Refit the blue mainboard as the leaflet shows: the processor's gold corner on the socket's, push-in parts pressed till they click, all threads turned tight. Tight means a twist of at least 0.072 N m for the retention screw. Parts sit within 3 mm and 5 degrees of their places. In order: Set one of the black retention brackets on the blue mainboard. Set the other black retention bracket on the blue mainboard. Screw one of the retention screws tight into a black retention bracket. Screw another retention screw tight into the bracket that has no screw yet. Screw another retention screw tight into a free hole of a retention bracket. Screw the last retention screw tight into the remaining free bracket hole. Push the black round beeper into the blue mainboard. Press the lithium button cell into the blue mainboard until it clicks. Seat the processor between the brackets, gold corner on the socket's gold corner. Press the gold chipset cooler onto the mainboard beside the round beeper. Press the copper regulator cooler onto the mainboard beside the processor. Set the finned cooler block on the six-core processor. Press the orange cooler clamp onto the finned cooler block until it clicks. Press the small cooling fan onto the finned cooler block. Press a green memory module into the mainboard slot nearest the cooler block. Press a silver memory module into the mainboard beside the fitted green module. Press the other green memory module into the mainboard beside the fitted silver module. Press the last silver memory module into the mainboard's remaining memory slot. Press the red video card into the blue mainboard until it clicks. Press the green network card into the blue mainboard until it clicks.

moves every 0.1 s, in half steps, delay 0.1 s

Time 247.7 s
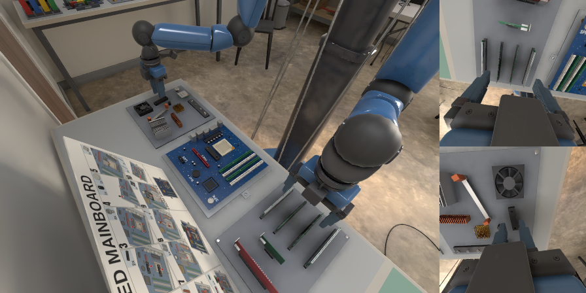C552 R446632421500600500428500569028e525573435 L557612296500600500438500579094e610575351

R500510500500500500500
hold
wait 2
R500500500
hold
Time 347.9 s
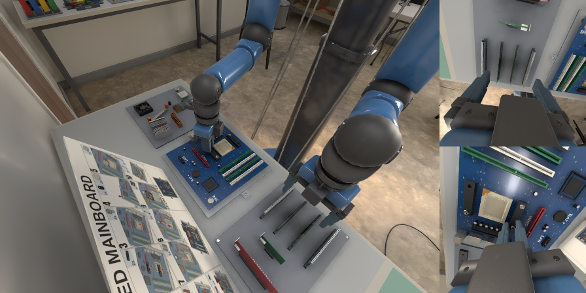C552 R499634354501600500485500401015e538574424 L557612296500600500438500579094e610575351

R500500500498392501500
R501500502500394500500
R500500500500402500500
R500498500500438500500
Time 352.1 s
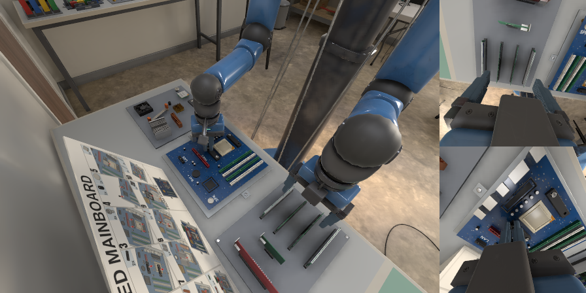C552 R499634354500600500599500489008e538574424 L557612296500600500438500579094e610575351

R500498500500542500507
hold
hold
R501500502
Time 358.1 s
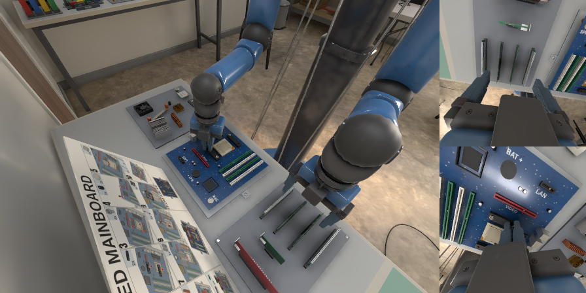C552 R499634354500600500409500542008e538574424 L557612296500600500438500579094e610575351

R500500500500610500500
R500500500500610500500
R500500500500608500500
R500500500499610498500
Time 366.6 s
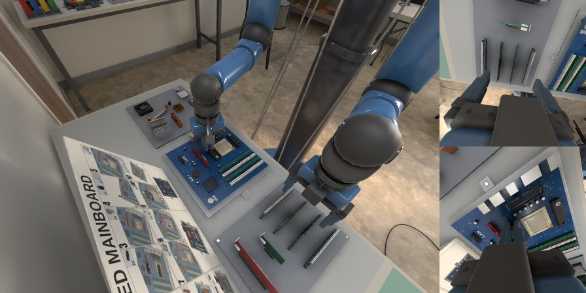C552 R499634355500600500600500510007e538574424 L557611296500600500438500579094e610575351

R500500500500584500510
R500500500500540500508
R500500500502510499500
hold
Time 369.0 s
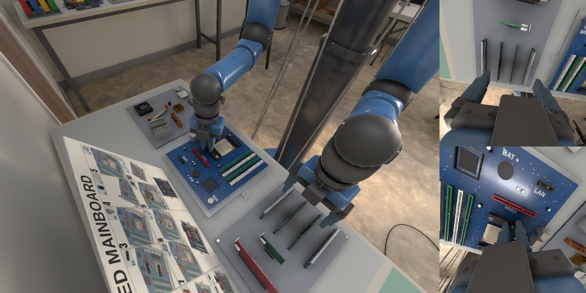C552 R499634354501600500400501507015e538574424 L557612296500600500438500579094e610575351

R500500500500390500500
R501500502500390500500
R503500501498390501500
R502498499498390501500
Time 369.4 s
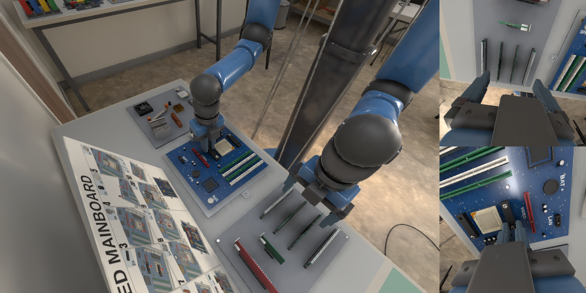C552 R499634354500600500421501438015e538574424 L557612296500600500438500579094e610575351

R500498500500390500500
R500500500500390500500
R500500500500390500500
R500500500500390500500
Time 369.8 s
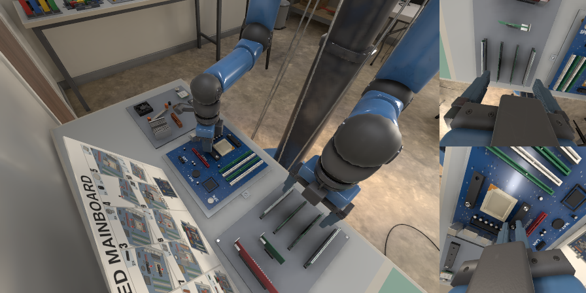C552 R499634354501600500493500400015e538574424 L557612296500600500438500579094e610575351

R500500500500392500500
R500500500498392501500
R500498500498414501500
R501498502500460500500
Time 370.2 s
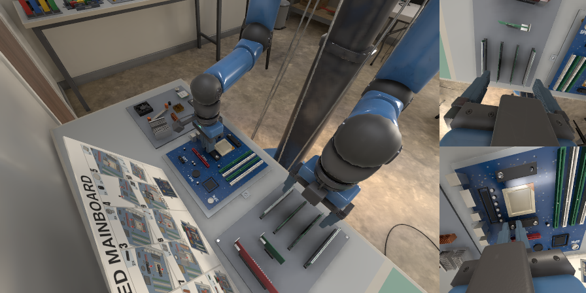C552 R499633354500600500571500430015e538574424 L557612296500600500438500579094e610575351

R500500500500490500500
hold
R500500500
R500500500500500500485
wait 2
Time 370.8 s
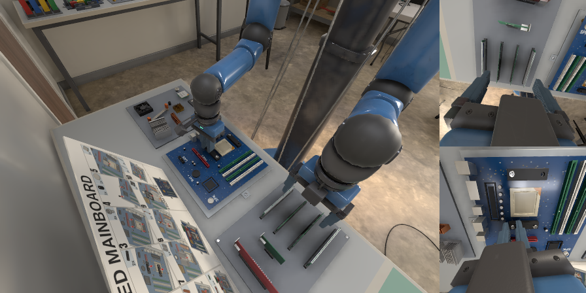C552 R499634354500600500575500433015e538574424 L557612296500600500438500579094e610575351

hold
hold
hold
R500498500500524500500
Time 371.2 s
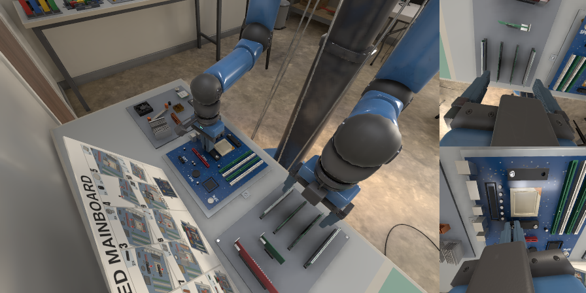C552 R499634354500600500575500433007e538574424 L557611296500600500438500579094e610575351

R500498500500564500500
R500498500500590500500
R500498500500596500500
R500498500500598500500
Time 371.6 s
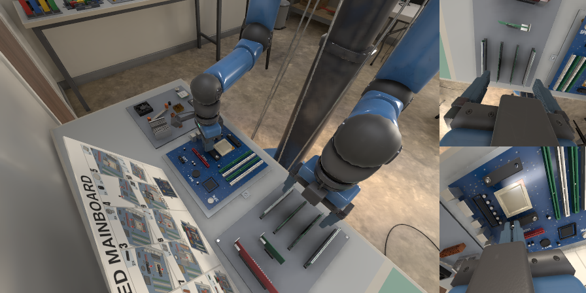C552 R499634354500600500524500403007e538574424 L557612296500600500438500579094e610575351

R500498500500600500500
R500498500500600500500
R500498500500598500500
R500498500500598500500
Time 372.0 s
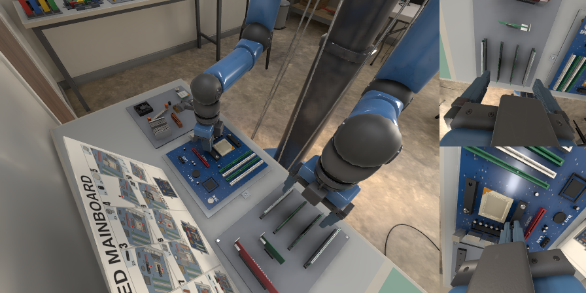C552 R499634354500600500452500413007e538574424 L557612296500600500438500579094e610575351

R500498500500598500500
R500498500500600500500
R500498500500600500500
R500498500500598500500
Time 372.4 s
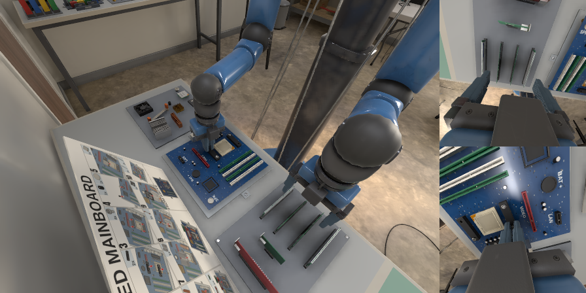C552 R499634355500600500408500461007e538574424 L557612296500600500438500579094e610575351

R500498500500598500500
R500498500500598500500
R500498500500600500500
R500498500500594500500
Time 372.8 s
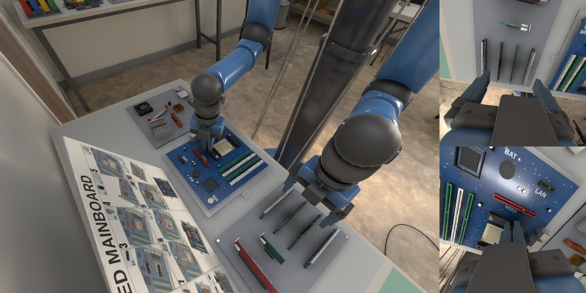C552 R499634355500600500406500534007e538574424 L557612296500600500438500579094e610575351

R500498500500586500500
R500498500500580500500
R500498500500580500500
R500498500500580500500
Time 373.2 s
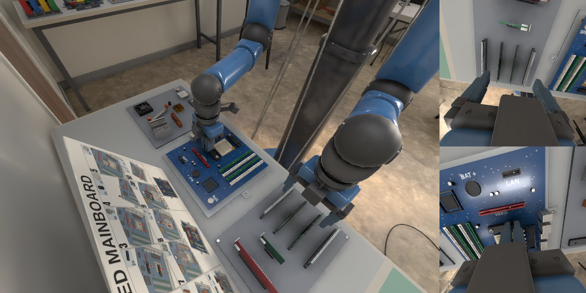C552 R499634354500600500446500584007e538574424 L557612296500600500438500579094e610575351

R500498500500578500500
R500498500500578500500
R500498500500580500500
R500498500500562500510
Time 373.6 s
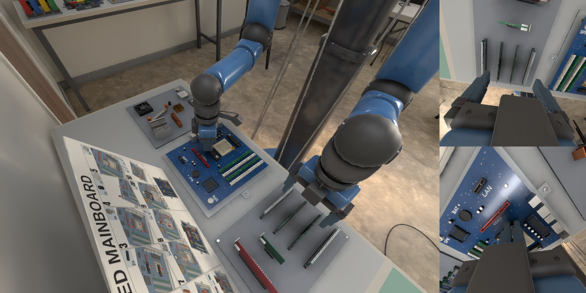C552 R499634354500600500502500600007e538574424 L557612296500600500438500579094e610575351

R500498500500530500508
hold
hold
hold
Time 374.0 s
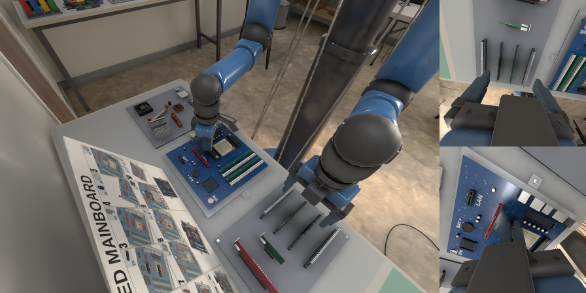C552 R499634354500600500523500597014e538574424 L557611296500600500438500579094e610575351

hold
hold
hold
R500482504
R499466507
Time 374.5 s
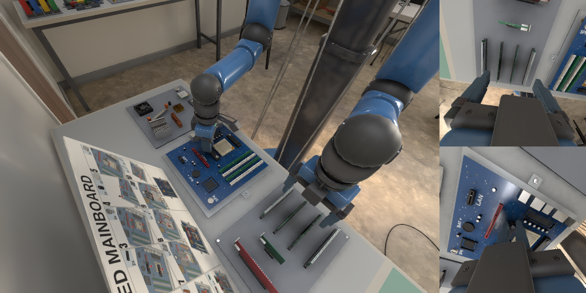C552 R499632355500600500523500597015e538574424 L557612296500600500438500579094e610575351

R497466517500496500500
R491474530500492500506
R484484553500480500500
R480494572500468500500
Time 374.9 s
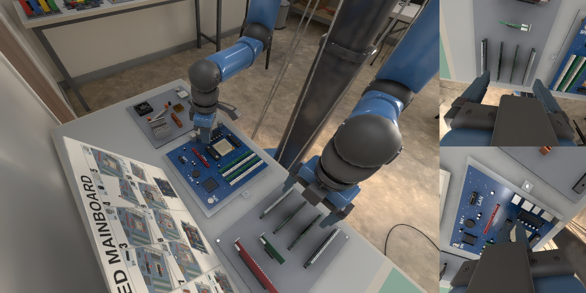C552 R497626359500600500518500598015e539574426 L557612296500600500438500579094e610575351

R474500586500464500500
R471500594500464500500
R472500595500462500500
R472500595501462502500
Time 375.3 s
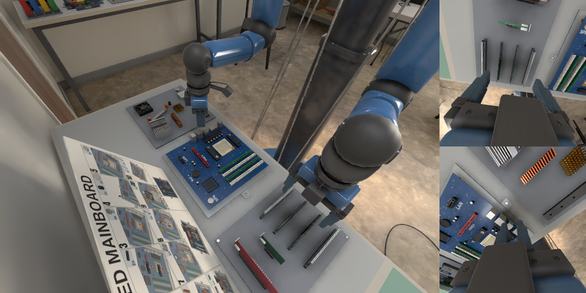C552 R491626381501600499487501599021e546575439 L557611296500600500438500579094e610575351

R472500595503462501500
R472500595503462501500
R470500596501464502500
R470500594501464502500
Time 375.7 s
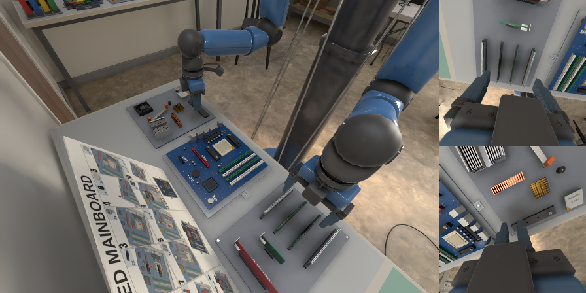C552 R485626402500600499459501591021e553575443 L557612296500600500438500579094e610575351

R472502591502464499500
R476504580502466499500
R483514556503478501500
R490524531501490502500
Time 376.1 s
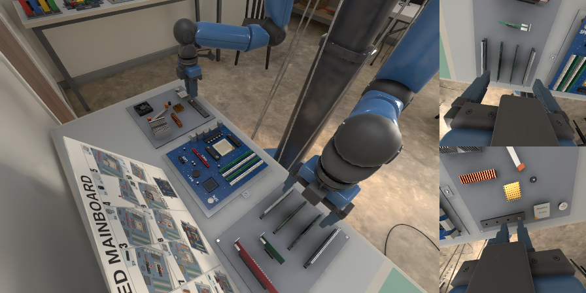C552 R480627419501600499439501580021e556575442 L557611296500600500438500579094e610575351

R495526513501496502500
R497522503
hold
R500502500
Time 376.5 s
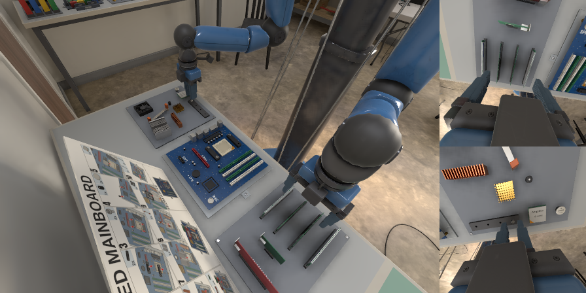C552 R479632421500600500438500578021e556575442 L557612296500600500438500579094e610575351

hold
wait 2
R500514500
R499526498
R499526498
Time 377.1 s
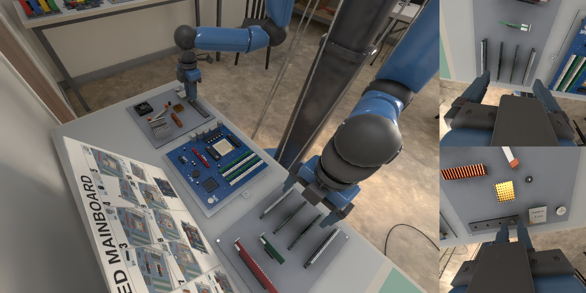C552 R479634421500600500438500578021e556575442 L557612296500600500438500579094e610575351

R498518501
R501510502
hold
hold
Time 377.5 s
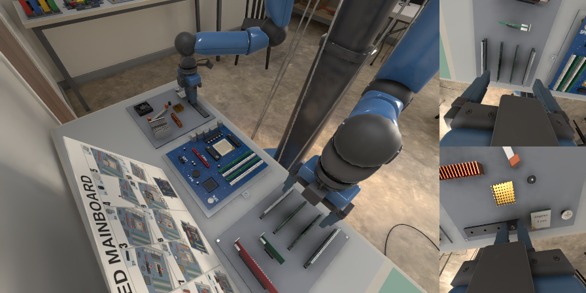C552 R479637421500600500438500578021e556575442 L557612296500600500438500579094e610575351

R500500500500500500479
hold
hold
hold
hold
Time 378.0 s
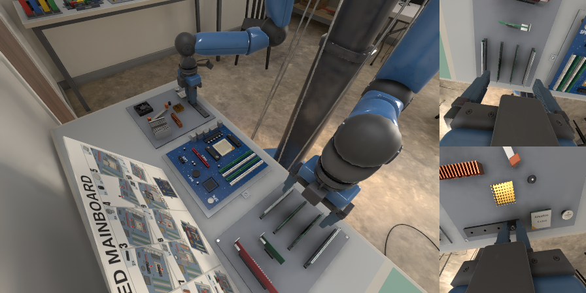C552 R479638421500600500438500578008e556575442 L557612296500600500438500579094e610575351

hold
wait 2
R500484500
R501466497
R507448490
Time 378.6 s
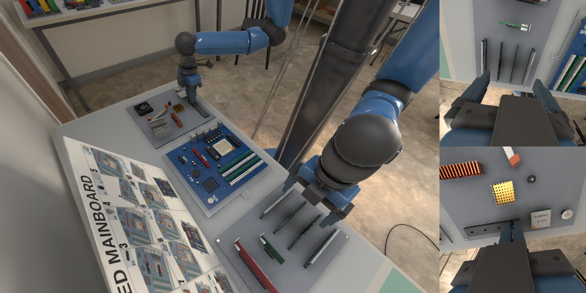C552 R479636421500600500438500578008e556575442 L557612296500600500438500579094e610575351

R512440484
R517454479500492500500
R519474479499482498500
R518488477499472498500
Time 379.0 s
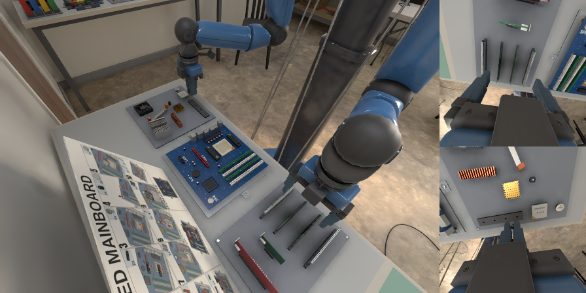C552 R482625417500600500435500576008e557574443 L557612296500600500438500579094e610575351

R517494475500466500500
R524498470500464500500
R528500464500464500500
R532500458500464500500
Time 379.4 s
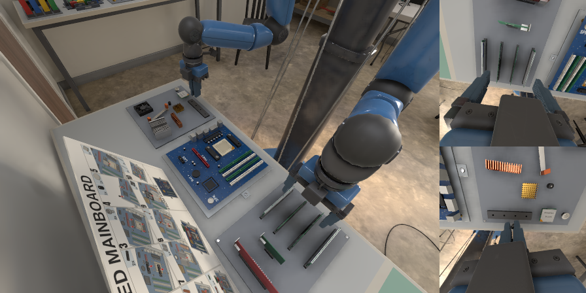C552 R487623411500600500418500557008e558574445 L557612296500600500438500579094e610575351

R533500457500464500500
R532500459499462498500
R531500460499462498500
R532500458498464501500
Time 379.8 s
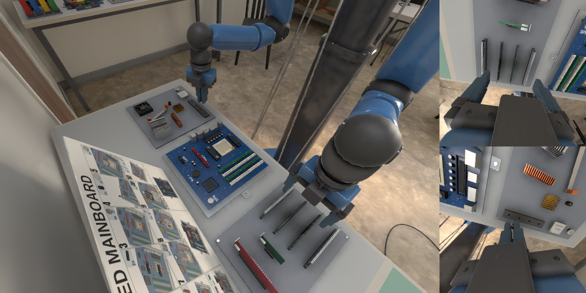C552 R493623403500600501406500534008e558574447 L557612296500600500438500579094e610575351

R532500458498464501500
R532498458499464498500
R532498458499464498500
R532500459500464500500
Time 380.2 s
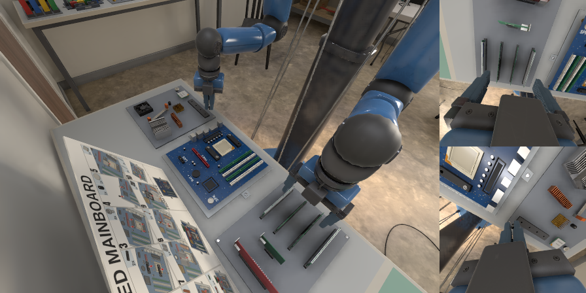C552 R500623393500600500400500507008e556574449 L557611296500600500438500579094e610575351

R532500459500464500500
R532500458499464498500
R532500458499464498500
R532498458499464498500
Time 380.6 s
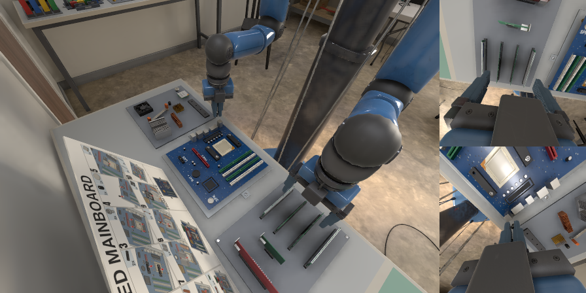C552 R508624383500600500403500476008e552575448 L557611296500600500438500579094e610575351

R532498459500464500500
R532500458498464501500
R532500458497464499500
R532500459499464498500
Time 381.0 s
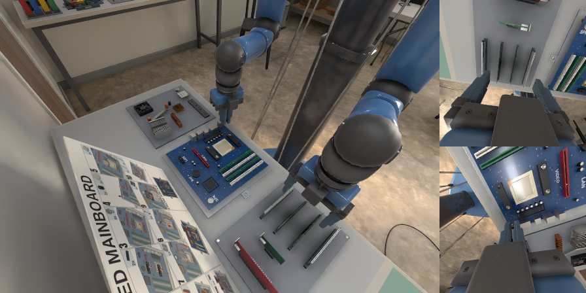C552 R514623375500600500412500453008e549575445 L557612296500600500438500579094e610575351

R532498459500464500500
R532500459500464500500
R530500458499464498500
R523506468499472498500
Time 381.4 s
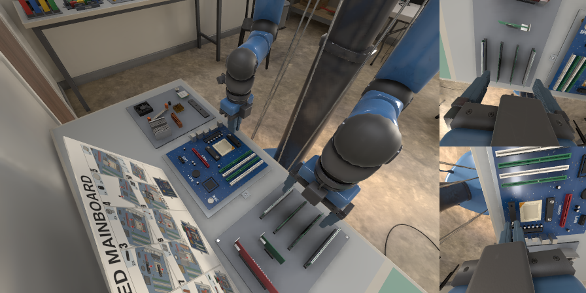C552 R522624364500600500431500428008e546575439 L557612296500600500438500579094e610575351

R516510478500480500500
R510518489500490500500
R505522496
R500520500
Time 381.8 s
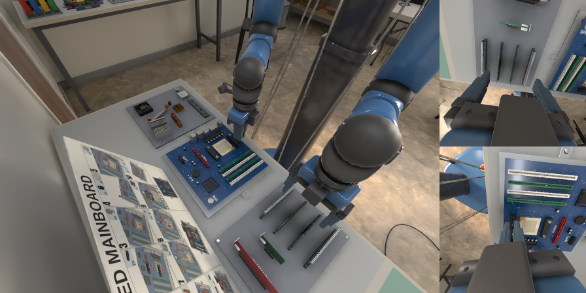C552 R525626360500600501441501420008e546575436 L557612296500600500438500579094e610575351

R500514500
R500508500
hold
hold
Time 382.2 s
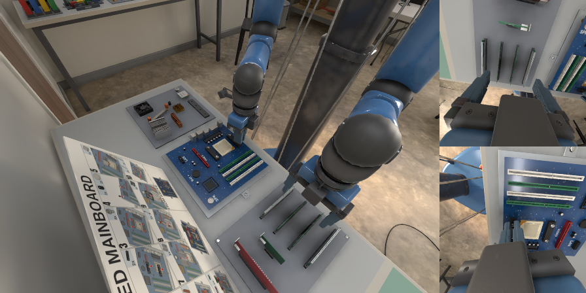C552 R525630360500600500440500420008e546575437 L557612296500600500438500579094e610575351

hold
hold
R500508500500498500500
R500516500
R500518500
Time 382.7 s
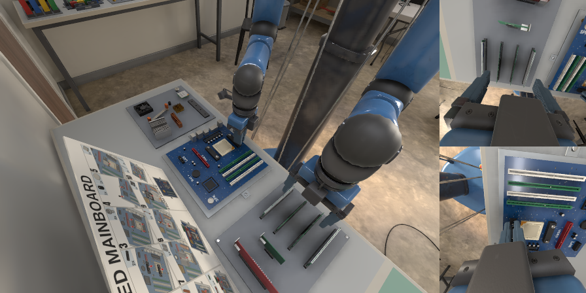C552 R525631360500600500441500419008e546575437 L557612296500600500438500579094e610575351

R500514500
R501508502
hold
hold
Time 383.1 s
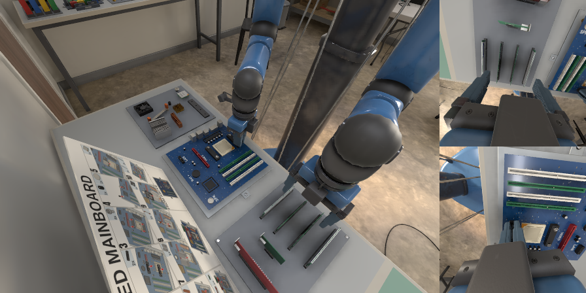C552 R525633360500600500441500419008e546575437 L557611296500600500438500579094e610575351

R500502500500546500500
R500502500500592500500
R500502500500608500500
R500502500500608500500
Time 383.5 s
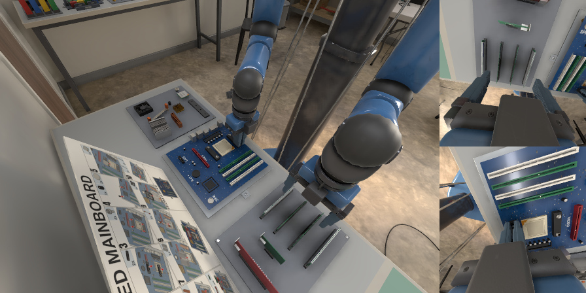C552 R525633360500600500408500461007e546575437 L557612296500600500438500579094e610575351

R500502500500610500500
R500502500500610500500
R500502500500610500500
R500502500500610500500
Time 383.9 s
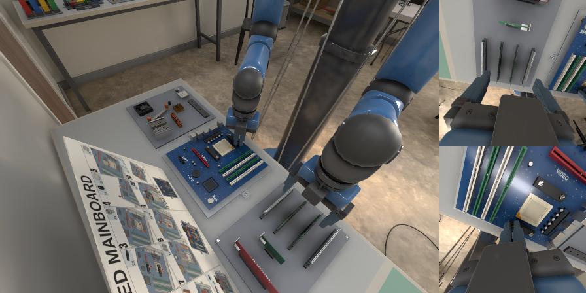C552 R525633360500600500405500531007e546575437 L557611296500600500438500579094e610575351

R500502500500610500500
R500502500500608500500
R500502500500610500500
R500502500500610500500
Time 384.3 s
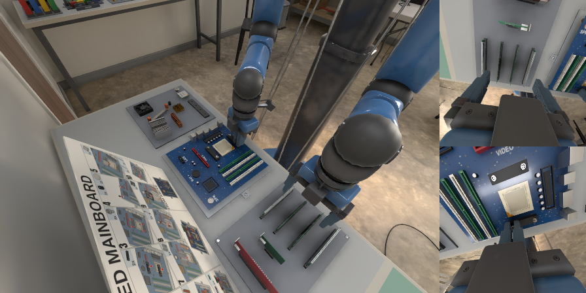C552 R525633360500600500468500595007e546575437 L557611296500600500438500579094e610575351

R500502500500610500500
R500502500500610500500
R500502500500610500500
R500502500500608500500
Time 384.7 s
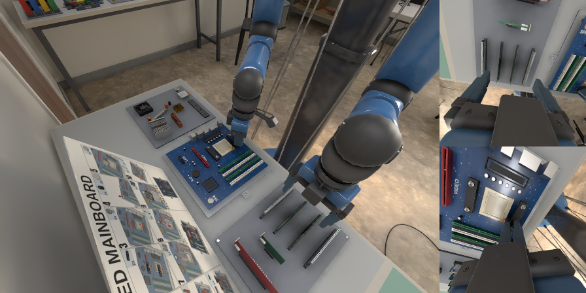C552 R525633360500600500548500588007e546575437 L557611296500600500438500579094e610575351

R500502500500610500500
R500502500500610500500
R500502500498610501500
R500502500498602501510
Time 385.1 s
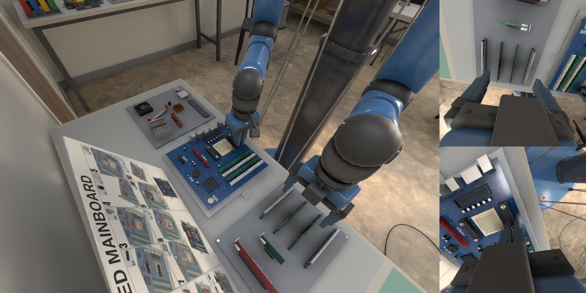C552 R525633360500600500597500524007e546575437 L557611296500600500438500579094e610575351

R500502500500564500508
hold
R500502500500504500500
R500500500500498500500
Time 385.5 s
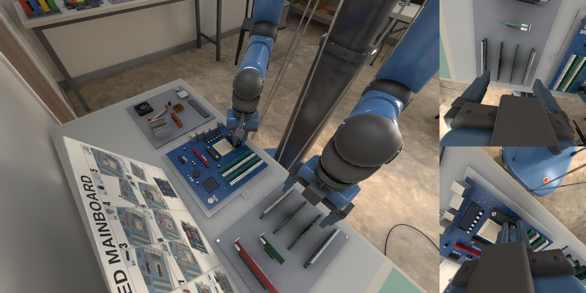C552 R525633360500600500600500496015e546575437 L557612296500600500438500579094e610575351

R500500500500484500500
R500500500500466500500
R500500500500434500500
R500500500500406500500
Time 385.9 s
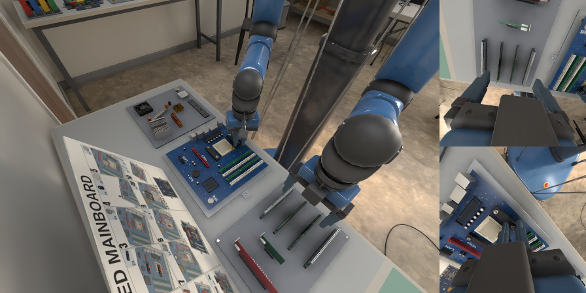C552 R525633360500600500599500516015e546575437 L557611296500600500438500579094e610575351

R500500500500396500500
R500500500500394500500
R500500500500394500500
R500500500500394500500
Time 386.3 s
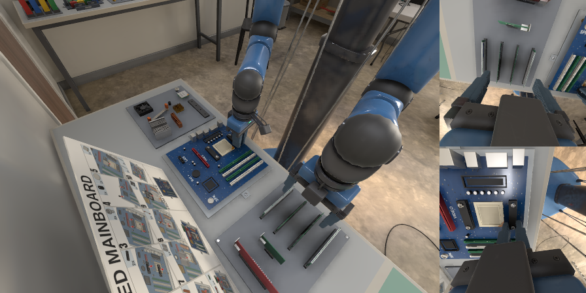C552 R525634360500600500558500581015e546575437 L557612296500600500438500579094e610575351

R501498502500392500500
R501498502500392500500
R500500500500394500500
R500500500500394500500
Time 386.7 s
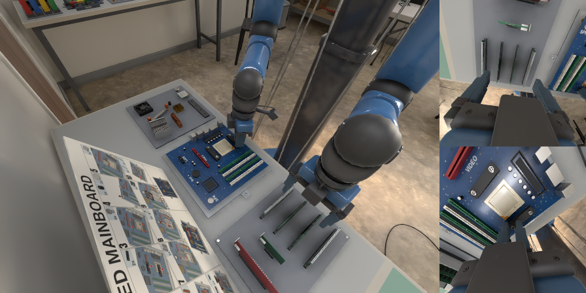C552 R525634360500600500471500596015e546575437 L557611296500600500438500579094e610575351

R500500500500392500500
R500500500500392500500
R500500500500394500500
R500500500500394500500
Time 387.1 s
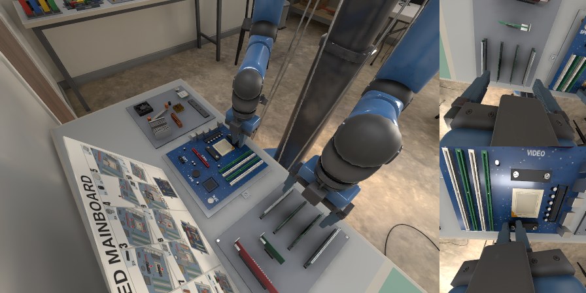C552 R525634360500600500411500545015e546575437 L557612296500600500438500579094e610575351

R500500500501392502500
R500498500501392502500
R500498500500394500500
R500500500500394500500
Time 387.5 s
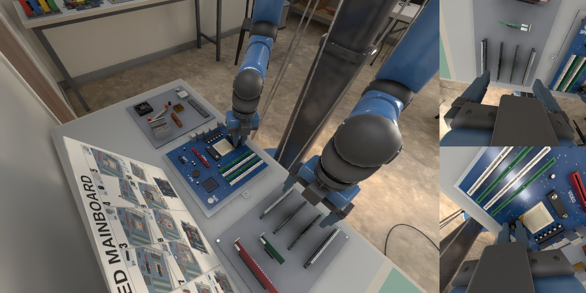C552 R525633360500600500406500466015e546575437 L557612296500600500438500579094e610575351

R500500500500394500500
R500500500500392500500
R500500500500392500500
R500500500500394500500
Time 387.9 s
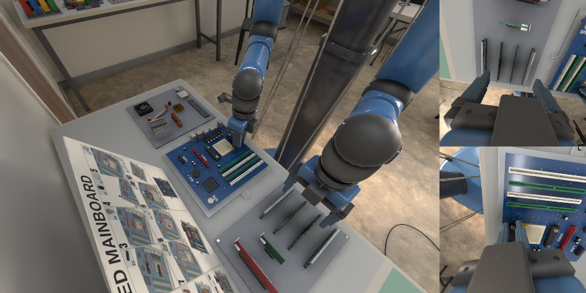C552 R525634360500600500460500408015e546575437 L557612296500600500438500579094e610575351

R500498500500394500500
R500498500500392500500
R500500500500392500500
R500500500500394500500
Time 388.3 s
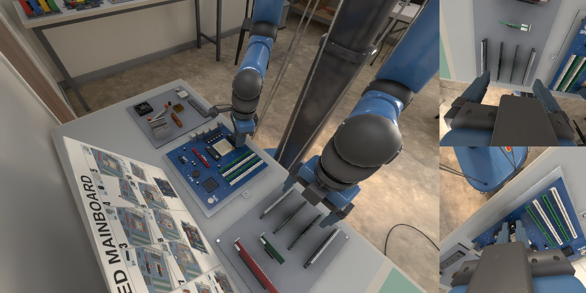C552 R525634360500600500540500408015e546575437 L557612296500600500438500579094e610575351

R500500500498394501500
R500500500498400501500
R501500502500438500500
R501498502500478500500
